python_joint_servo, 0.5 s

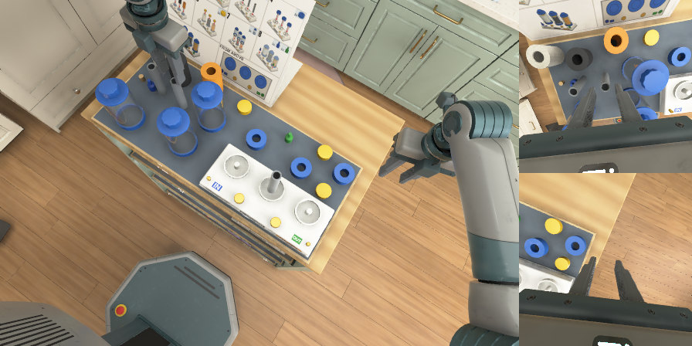R joints 82 39 -80 75 83 -94 20, 720 -318 131, 0 0 -100, 26 -97 0, 39. L joints 100 43 -104 99 96 -82 54, 626 259 162, 0 0 -100, 0 -100 0, 40. Torso joints 801. Base. Camera 350 -139 785, 28 13 -95, 55 -83 5
right.servo_j([1.438, 0.681, -1.391, 1.306, 1.445, -1.633, 0.353])
right.gripper.move(0.039)
left.servo_j([1.746, 0.759, -1.813, 1.732, 1.673, -1.429, 0.946])
left.gripper.move(0.040)
torso.move(0.801)
base.move(0.000, 0.000, 0.000)

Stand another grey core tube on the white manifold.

left.servo_j([1.659, 0.753, -1.831, 1.722, 1.601, -1.361, 0.954])
